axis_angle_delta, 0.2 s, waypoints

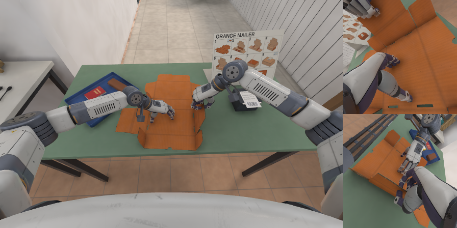R 511 -135 898, 1 -9 -100, 4 99 -9, 0, tips 18 37 106, 21 52 105, 7 47 63, -10 43 56, -22 42 51. L 520 51 795, 2 -2 -100, -22 97 -2, 95, tips 15 8 124, 21 -102 125, 4 -102 125, -12 -102 121, -28 -101 104. Base. Head 0 55. Camera 118 -1 1405, 58 0 -81, 0 -100 0

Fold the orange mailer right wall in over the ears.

right position: 0.4 3.9 -0.8; rotation: -0.99 0.13 -0.05 4.4; thumb: 0.2 1.6 -0.9; index: 0.0 -0.8 -0.6; middle: 0.0 -0.2 -0.1; ring: 0.0 0.0 0.0; little: 0.1 -0.1 0.1
left position: -0.2 0.4 -1.8; rotation: 0.67 0.74 -0.09 1.7; gripper: 8.0; thumb: 0.0 -1.6 0.3; index: 0.0 0.0 0.0; middle: 0.0 1.4 0.2; ring: 0.0 0.0 0.0; little: 0.0 0.0 0.0
base: 0.0 0.0 0.0
